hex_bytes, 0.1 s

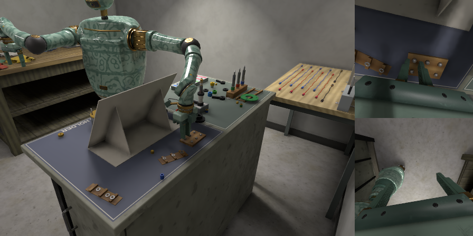R -954 354 1372, 0 100 0, -91 0 41, 110. L 34 541 875, 0 100 0, 66 -1 75, 22. Base. Camera 578, 0 46 89, 100 0 0

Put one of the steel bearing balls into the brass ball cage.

800800800800800800000806806839800800800CCB800800800
